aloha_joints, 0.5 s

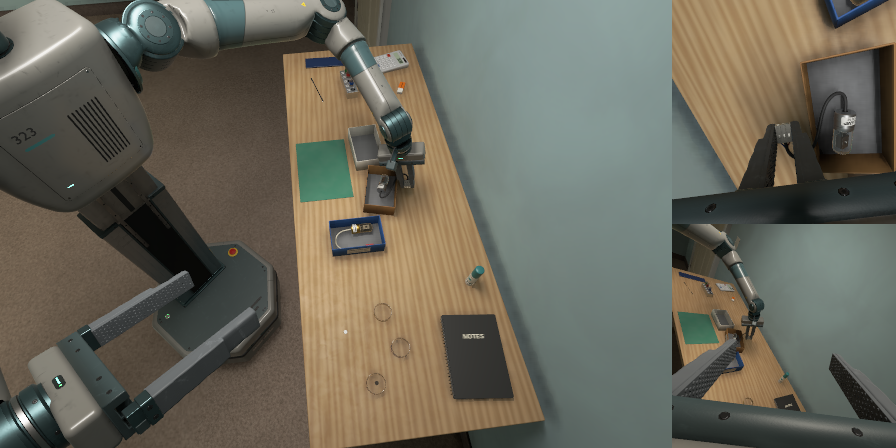R joints 60 25 -18 105 -78 84 -47, 596 -55 1448, 5 95 -32, 90 10 42, 128. L joints 43 73 -69 92 -120 58 -35, 544 607 922, 22 15 -96, -85 -45 -27, 19. Torso joints 906. Camera 798 -63 1864, -32 38 -87, 78 62 -1
[0.743, 1.272, -1.196, 1.607, -2.087, 1.007, -0.612, 0.15, 1.051, 0.444, -0.306, 1.828, -1.363, 1.474, -0.819, 1.00, 0.906]

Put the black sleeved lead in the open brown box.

[0.780, 1.274, -1.219, 1.561, -1.852, 0.976, -1.418, 0.12, 1.051, 0.445, -0.306, 1.828, -1.363, 1.474, -0.820, 1.00, 0.906]
